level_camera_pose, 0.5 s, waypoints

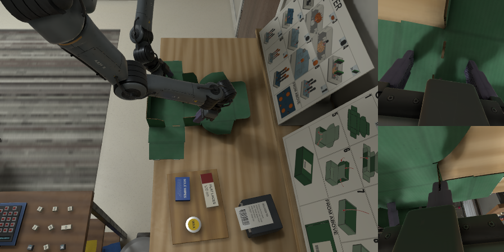R 48 991 618, -44 90 -1, 3 0 -100, 2. L -76 1031 844, 48 88 1, 2 0 -100, 94. Base. Camera 1831, 1 86 51, 100 -1 0
R512748405456590499503500400002 L481758461548588501502500400094 B500500500

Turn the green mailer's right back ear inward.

R503744404506600500503499400000 L480760461547588501501500400094
